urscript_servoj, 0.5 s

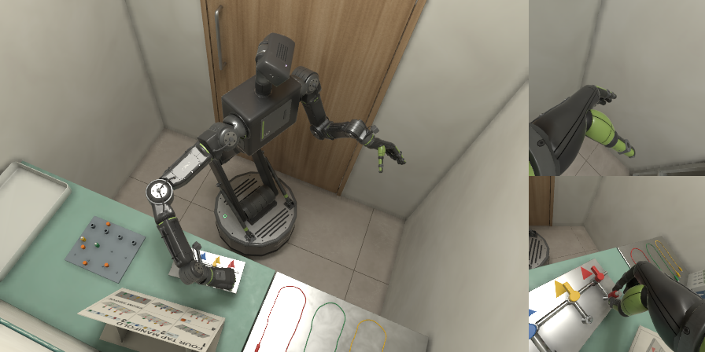R joints 34 86 -47 74 128 -65 -80, 395 -525 60, 0 1 -100, 58 81 0, 2, tips 15 34 124, 16 59 125, 6 43 74, -10 40 65, -21 39 59. L joints 15 13 -3 130 -13 -87 98, 522 278 183, 82 -30 -49, -29 -95 9, 96, tips 15 12 123, 21 -106 124, 4 -106 125, -13 -107 122, -28 -104 102. Torso joints 471. Base. Camera 757 -723 1542, -35 36 -86, 68 73 3
servoj([0.5885, 1.5002, -0.8232, 1.2997, 2.2377, -1.1430, -1.3964]) # right
rq_move(249) # right
set_thumb([0.015, 0.034, 0.124]) # right
set_index([0.016, 0.059, 0.125]) # right
set_middle([0.006, 0.043, 0.074]) # right
set_ring([-0.010, 0.040, 0.065]) # right
set_little([-0.021, 0.039, 0.059]) # right
servoj([0.2590, 0.2193, -0.0454, 2.2738, -0.2215, -1.5107, 1.7083]) # left
rq_move(0) # left
set_thumb([0.015, 0.012, 0.123]) # left
set_index([0.021, -0.106, 0.124]) # left
set_middle([0.004, -0.106, 0.125]) # left
set_ring([-0.013, -0.107, 0.122]) # left
set_little([-0.028, -0.104, 0.102]) # left
set_torso([0.471])
set_base([0.000, 0.000, 0.0000])

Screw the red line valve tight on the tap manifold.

servoj([0.4804, 1.6635, -0.8874, 1.5251, 2.2825, -0.7300, -1.0412]) # right
rq_move(255) # right
set_thumb([0.017, 0.051, 0.118]) # right
set_index([0.019, 0.042, 0.119]) # right
set_middle([0.006, 0.043, 0.069]) # right
set_ring([-0.010, 0.040, 0.059]) # right
set_little([-0.021, 0.039, 0.054]) # right
